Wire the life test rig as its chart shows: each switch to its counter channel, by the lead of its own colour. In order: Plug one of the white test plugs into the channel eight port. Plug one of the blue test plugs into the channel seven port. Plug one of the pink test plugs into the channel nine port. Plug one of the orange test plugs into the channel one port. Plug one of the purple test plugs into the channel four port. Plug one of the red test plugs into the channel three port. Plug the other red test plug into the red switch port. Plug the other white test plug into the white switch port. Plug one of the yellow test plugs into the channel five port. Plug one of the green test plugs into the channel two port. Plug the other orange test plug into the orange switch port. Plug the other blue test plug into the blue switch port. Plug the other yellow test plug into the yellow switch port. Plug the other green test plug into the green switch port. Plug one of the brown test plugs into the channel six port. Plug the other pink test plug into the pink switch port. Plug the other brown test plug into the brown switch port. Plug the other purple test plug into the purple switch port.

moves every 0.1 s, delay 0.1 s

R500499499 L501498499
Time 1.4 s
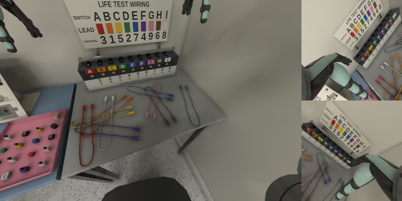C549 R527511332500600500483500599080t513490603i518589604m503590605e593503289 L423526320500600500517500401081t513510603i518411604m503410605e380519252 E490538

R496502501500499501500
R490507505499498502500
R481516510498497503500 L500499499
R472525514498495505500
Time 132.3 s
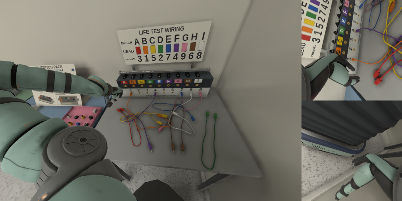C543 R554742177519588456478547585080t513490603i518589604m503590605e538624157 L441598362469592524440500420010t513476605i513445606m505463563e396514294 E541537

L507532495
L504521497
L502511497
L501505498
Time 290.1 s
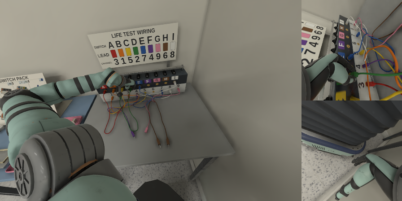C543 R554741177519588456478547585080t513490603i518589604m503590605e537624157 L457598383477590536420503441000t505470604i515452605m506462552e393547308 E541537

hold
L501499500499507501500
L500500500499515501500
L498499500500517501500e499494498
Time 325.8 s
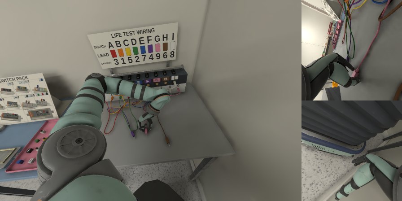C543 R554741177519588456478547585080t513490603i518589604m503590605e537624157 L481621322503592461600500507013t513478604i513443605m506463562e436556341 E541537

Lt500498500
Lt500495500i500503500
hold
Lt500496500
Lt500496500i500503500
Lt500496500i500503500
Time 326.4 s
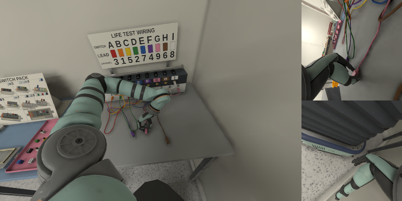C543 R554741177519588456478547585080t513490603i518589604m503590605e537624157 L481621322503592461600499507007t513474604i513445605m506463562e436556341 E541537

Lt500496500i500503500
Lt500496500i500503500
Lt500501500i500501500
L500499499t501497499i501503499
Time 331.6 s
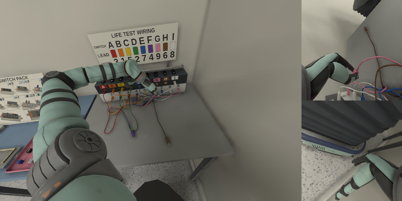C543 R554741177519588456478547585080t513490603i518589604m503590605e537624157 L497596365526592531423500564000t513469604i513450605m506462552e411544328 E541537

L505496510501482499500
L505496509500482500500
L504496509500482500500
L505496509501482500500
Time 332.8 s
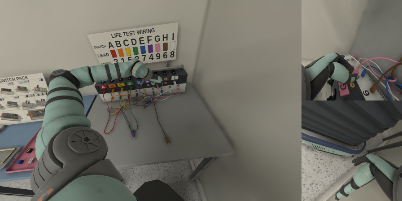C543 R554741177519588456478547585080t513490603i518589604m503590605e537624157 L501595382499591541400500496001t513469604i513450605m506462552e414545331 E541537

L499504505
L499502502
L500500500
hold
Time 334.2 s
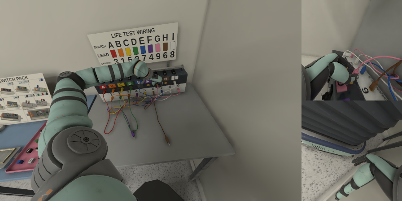C543 R554741177519588456478547585080t513490603i518589604m503590605e537624157 L501598386498593537400500493000t513469604i515450605m506462552e417548333 E541537

L500498503
hold
hold
hold
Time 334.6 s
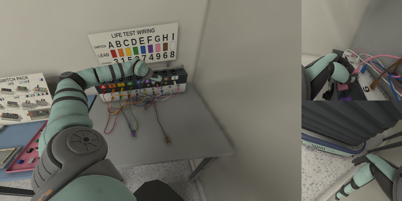C543 R554741177519588456478547585080t513490603i518589604m503590605e537624157 L501598387498593537400500493001t514469604i515450605m506462552e418548333 E541537

L499498500499500500500t502476489i503523488m500500501
L498497501497500500500t504469484i505529483
L498497504t504469483i505530482
L498499507
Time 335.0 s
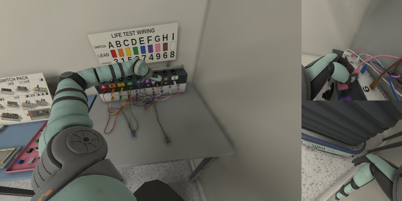C543 R554741177519588456478547585080t513490603i518589604m503590605e537624157 L501597387498594535400500493000t514469604i514451604m506462553e418549334 E541537

L497499508m500500499
L497499509
L496500511
L496501512
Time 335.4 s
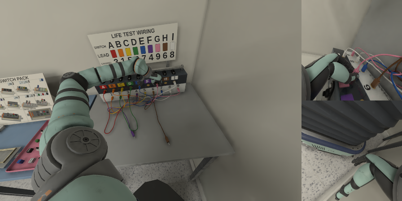C543 R554742177518588456478547585080t513490603i518589604m503590605e537624158 L501597390498594534400500494000t515468604i514450604m506462553e419550335 E541537

hold
hold
L498499504t501469482
L500498502
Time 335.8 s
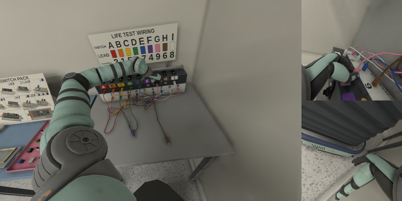C543 R554742178518588456478547585080t513490603i518589604m503590605e537624158 L501598392498594534400500494000t517468604i514450605m506462552e420550336 E541537

L500498502
hold
hold
L500498499
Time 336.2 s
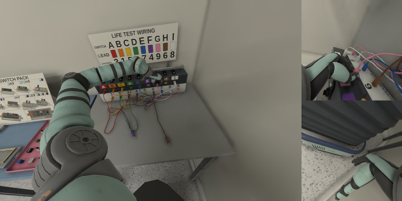C543 R554741177519588456478547585080t513490603i518589604m503590605e537624157 L501597391498594534400500494000t516468604i514450604m506462552e420550335 E541537

L500498497
L500498498500500501500
Lt502475488i504523489
Lt501491497i501508497
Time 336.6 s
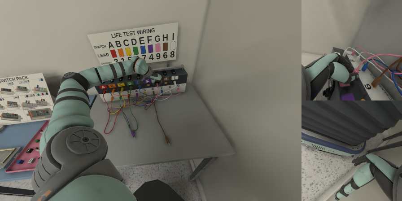C543 R554741177519588456478547585080t513490603i518589604m503590605e537624157 L501597390497594534400499494000t515468604i514450604m506462552e420549334 E541537

Lt500501500i500499500
Lt500501500
Lt500501500i500499500
Lt500502500i500498500
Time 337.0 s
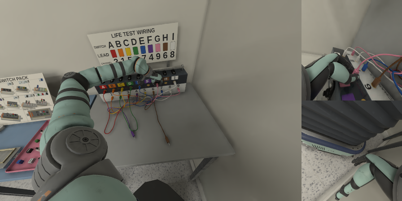C543 R554741177519588456478547585080t513490603i518589604m503590605e537624157 L501597390497594534400499494003t515471604i513448605m506462552e420549334 E541537

Lt500506500i500495500m500500501
Lt499508500i500494500m500501505
Lt499506500i500496500
Li499500500m500500505
L500497497t499500500m499500505
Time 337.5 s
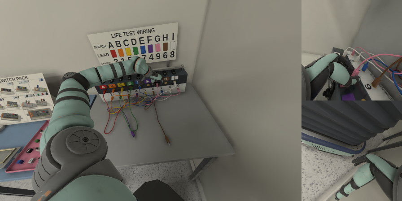C543 R554741177519588456478547585080t513490603i518589604m503590605e537624157 L501597390497594534400499494012t514478604i513443605m506463556e420549334 E541537

L500490493500501500500t499500500
L501483487500503500500m500500502
L501485482501509499500m500500502
L501492479500515499500
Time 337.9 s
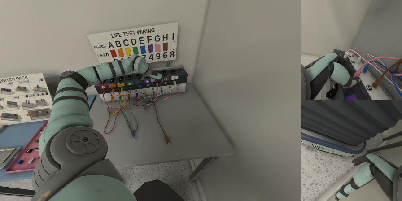C543 R554741177519588456478547585080t513490603i518589604m503590605e537624157 L501594387498594534400499496012t513478604i513443605m505463561e418547333 E541537

L501499481500518500500
L501502483500518500500
L501503483500518500500
L500502483500518500500
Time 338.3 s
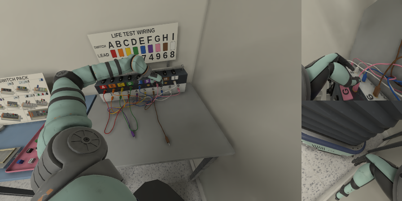C543 R554741177519588456478547585080t513490603i518589604m503590605e537624157 L502593379507594534402500520012t513478604i513444605m505463562e416547332 E541537

L500502482500518500500
L501502482500518500500
L501503483500517500500
L501502483500517500500
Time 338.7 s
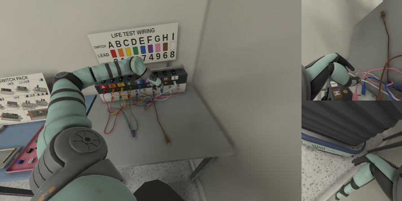C543 R554741177519588456478547585080t513490603i518589604m503590605e537624157 L502595372516594532411499546012t513478604i513444605m505463562e416548332 E541537

L501502483500518500500
L501502483500518500500
L501502483500517500500
L501502483500517500500
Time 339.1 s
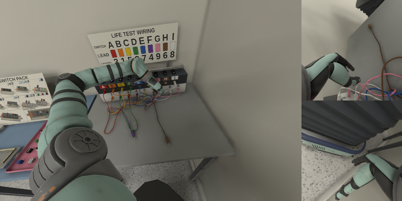C543 R554741177519588456478547585080t513490603i518589604m503590605e537624157 L503597365524593527427499568012t513478604i513444605m505463562e416549332 E541537

L500503484500518500500
L500503484500518500500
L501502483500518500500
L501502483500517500500
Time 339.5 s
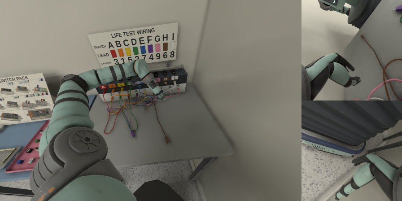C543 R554741177519588456478547585080t513490603i518589604m503590605e537624157 L503598358531593519448499585012t513478604i513444605m505463562e418551334 E541537

L501502483500517500500
L501503483500518500500
L501503484500518500500
L502502484500517500500
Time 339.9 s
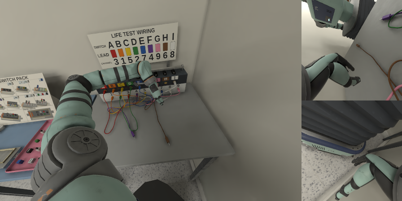C543 R554741177519588456478547585080t513490603i518589604m503590605e537624157 L504600351535593511472499596012t513478604i513444605m505463562e421553335 E541537

L502502483500517500500
L501502483500518500500
L501502483500518500500
L501502484500517499500
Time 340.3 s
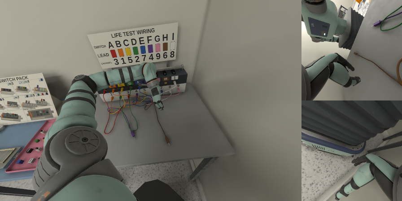C543 R554741177519588456478547585080t513490603i518589604m503590605e537624157 L505602343537593501499499600012t513478604i513444605m505463562e426555337 E541537

L501503484500517499500
L501503484500518500500
L502502483500518500500
L502502483500518500500
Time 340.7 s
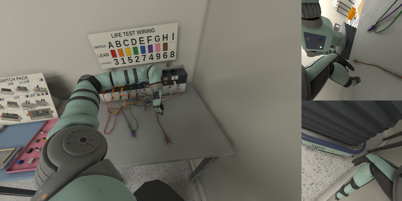C543 R554741177519588456478547585080t513490603i518589604m503590605e537624157 L505604337537593491526499597012t513478604i513444605m505463562e430556339 E541537

L502502483500517500500
L502503484500517500500
L502503484500518500500
L501502483500518500500
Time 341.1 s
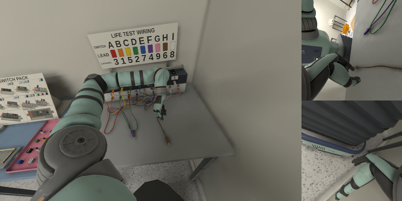C543 R554741177519588456478547585080t513490603i518589604m503590605e537624157 L506605329533592481550499586012t513478604i513444605m505463562e436557341 E541537

L501502483499517500500
L502502483499517500500
L502502483500518500500
L502502484500518500500
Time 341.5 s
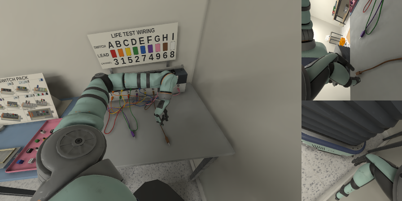C543 R554741177519588456478547585080t513490603i518589604m503590605e537624157 L506607322527592472572500570012t513478604i513444605m505463562e442557342 E541537

L502502484500517500500
L502503483500517500500
L502504483500517500500
L502506484500517499500
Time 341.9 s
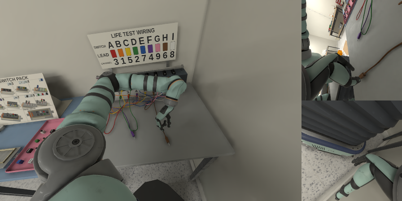C543 R554741177519588456478547585080t513490603i518589604m503590605e537624157 L507609315519592466588500548012t513478604i513444605m505463562e450557343 E541537

L501507488500513500500
L500507492500508500500
L500506496
L499505498500501500500
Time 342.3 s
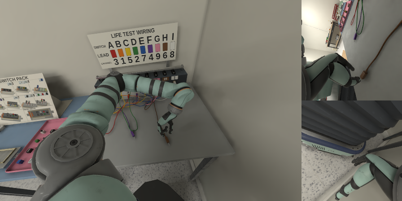C543 R554741177518588456478547585080t513490603i518589604m503590605e537624157 L507612310512592463595500530012t513478604i513444605m505463562e456557343 E541537

L499502499
hold
L500499499
hold
hold
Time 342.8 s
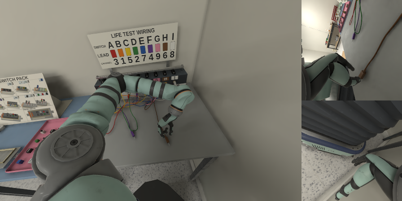C543 R554741177519588456478547585080t513490603i518589604m503590605e537624157 L507614309512592462596500529012t513478604i513444605m505463562e457558343 E541537

L499507498
L498514496
L499514497
L500511498500501500500
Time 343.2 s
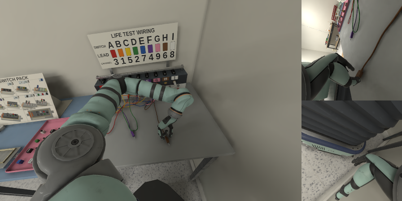C543 R554741177519588456478547585080t513490603i518589604m503590605e537624157 L507618309512592462596500529012t513478604i513444605m505463562e457560343 E541537

L499507499
L499503500
hold
L500499499
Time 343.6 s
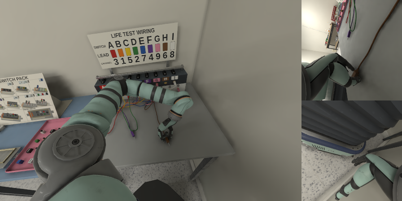C543 R554741177519588456478547585080t513490603i518589604m503590605e537624157 L507621309511592462596500528012t513478604i513444605m505463562e458562343 E541537

Lt500498500i500501500
Lt500495500i500504500
hold
Lt500496500i500504500
Lt500496500i500504500
Lt500496500i500504500
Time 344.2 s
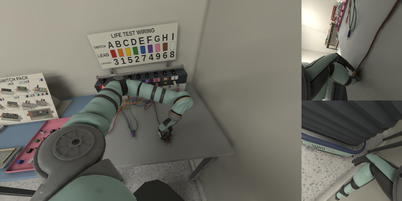C543 R554741177518588456478547585080t513490603i518589604m503590605e537624157 L507621309511592462596500528006t513474604i513447605m505463562e458562343 E541537

Lt500496500i500504500
Lt500499500i500501500
Lt501496498i501504498
Lt501491497i501508497m500500497
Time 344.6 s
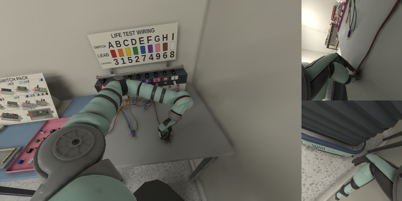C543 R554741177519588456478547585080t513490603i518589604m503590605e537624157 L507621309511592462596500528003t512472605i513450606m505463562e458562343 E541537

Lt501489496i501510496
Lt501493498i501506498
Lt500497499i500503499m500500497
hold
Lm500500497
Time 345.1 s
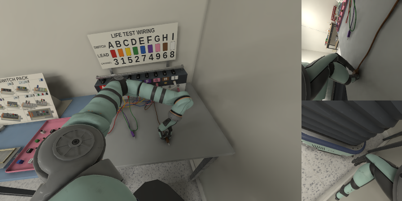C543 R554741177519588456478547585080t513490603i518589604m503590605e537624157 L507621309511592462596500528002t512471604i513450605m505463558e458562343 E541537

L499498499t501495499i501504499
L499493499t501494499i501505499m500500498
L499486500500499500500
L500477501500498500500t501494498
L500470503500495500500i501506498m500500499
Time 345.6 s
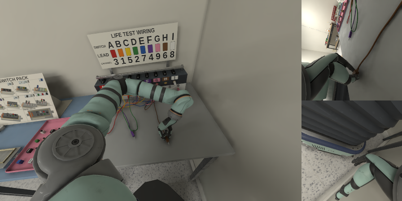C543 R554741177519588456478547585080t513490603i518589604m503590605e537624157 L507619309511592462596500529002t513471604i514450605m505463556e457561343 E541537

L500467507500490500500
L500469511499485500500t501493498i501508497m500500499
L501473514499483500500t501491497i501509497m500500499
L501478514500483500500t501489497i501510497m500500498
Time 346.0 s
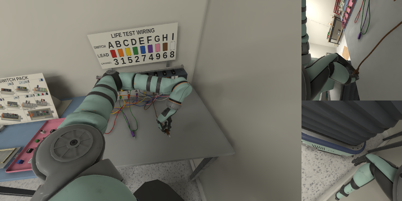C543 R554741177518588456478547585080t513490603i518589604m503590605e537624157 L507606312517592464591500542002t513471604i514451605m505463555e452555344 E541537

L501483514500482500500t501490497i501508497
L500487513499482500500t501494498i501506498
L500491513500483500500
L501493513500483500500m500500501
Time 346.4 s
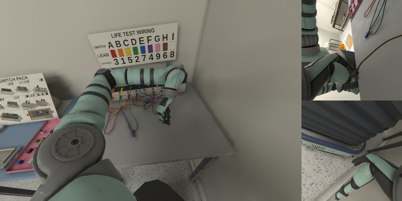C543 R554741177519588456478547585080t513490603i518589604m503590605e537624157 L508598319526592470576500565001t513470604i513450605m505463553e445553343 E541537

L501494513500483500500
L501496514500483500500
L501497513500482500500
L501498513500482499500
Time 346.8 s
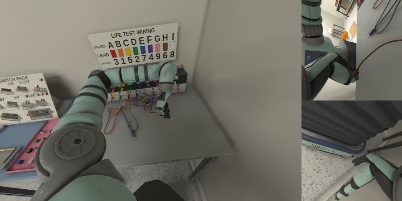C543 R554741177519588456478547585080t513490603i518589604m503590605e537624157 L509596325533592477556500583002t513471604i513450605m505463554e440553342 E541537

L501498513500483499500
L501498513500483500500
L501498513500483500500
L501498513500482500500
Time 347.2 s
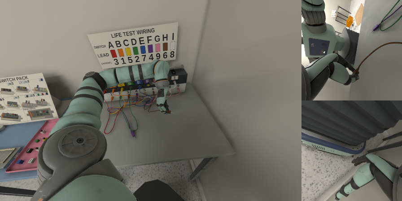C543 R554741177519588456478547585080t513490603i518589604m503590605e537624157 L510596332538592487532500595002t513471604i513450605m505463554e435554340 E541537

L502498513501482499500
L502498512501483499500
L501498512500483500500
L502498513500483500500
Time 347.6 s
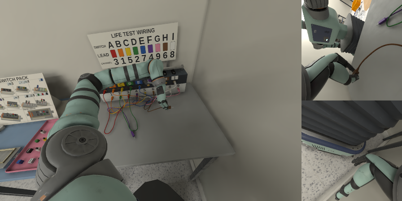C543 R554741177519588456478547585080t513490603i518589604m503590605e537624157 L511596338540591498506500600002t513471604i513450605m505463554e430554339 E541537

L502498513500482499500
L502498513500482499500
L501498512500483500500
L502498512501483500500
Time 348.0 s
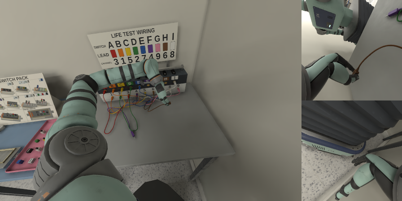C543 R554741177519588456478547585080t513490603i518589604m503590605e537624157 L512596345540591508479501598002t513471604i513450605m505463554e426554337 E541537

L502498513501482500500
L502498513500482499500
L502498512500483499500
L502498513501483500500
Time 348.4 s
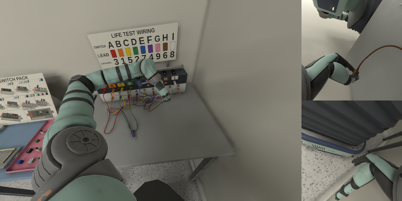C543 R554741177519588456478547585080t513490603i518589604m503590605e537624157 L513595352536591518454501589002t513471604i513450605m505463554e423554336 E541537

L502498513501483500500
L502497513501482500500
L503497513501482500500t500494499
L503498513501483499500
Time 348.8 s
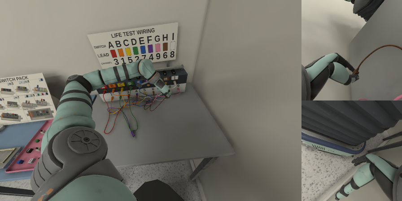C543 R554741177519588456478547585080t513490603i518589604m503590605e537624157 L514595358530591528432500573002t513471604i513450605m505463554e421553335 E541537

L502498512500483499500t500492498i501508498
L502498513500482500500t501494498i501506498
L503497513501482500500
L503497513501483500500t501493498i501507498
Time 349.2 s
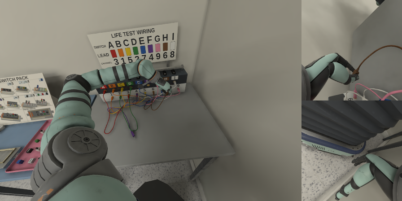C543 R554741177519588456478547585080t513490603i518589604m503590605e537624157 L515595365522591535415500553002t512471604i513450605m505463554e420552335 E541537

L502497513501483500500t501494498i501506498
L503497513501483499500t501493498i501507498
L503496513500482499500t500492498i501509497
L502496513500482500500t501490497i502510497m500500499
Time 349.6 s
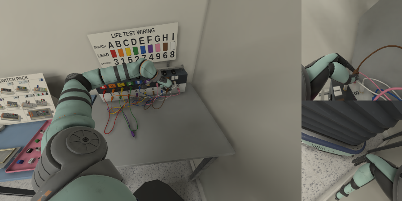C543 R554741177519588456478547585080t513490603i518589604m503590605e537624157 L516595371512591540404500529002t513471604i514451605m505463554e421551335 E541537

L503496514501482500500t501489496i502511496
L503496515501483500500t501487495i502512495
L502499515501486500500t502486495i502514494
L501503514501489500500
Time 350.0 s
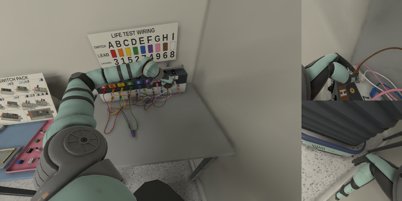C543 R554741177519588456478547585080t513490603i518589604m503590605e537624157 L517594378501591542400500502001t513470604i514451605m505463553e425552337 E541537

L500506511500493500500
L499506509t502488496i501511496
L499504505t501493498i500507498m500499500
L500502502t501494498i500505498
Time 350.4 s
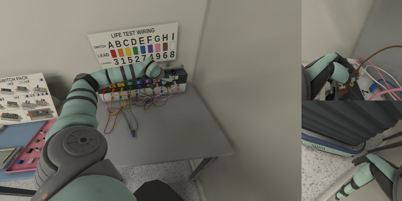C543 R554741177519588456478547585080t513490603i518589604m503590605e537624157 L516597384496591541400500491001t513470604i514451605m505463553e427554338 E541537

L500500500t501494499i500506498m500500501
L500499500
hold
hold
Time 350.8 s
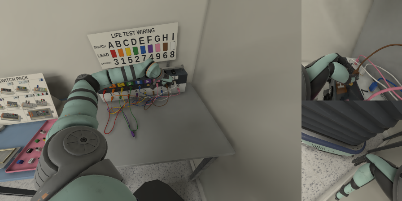C543 R554741177519588456478547585080t513490603i518589604m503590605e537624157 L517598385497591542400500491002t513471604i513450605m505462553e428554338 E541537

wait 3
L500498498
hold
hold
L500497501498500500500t501493498i501507498
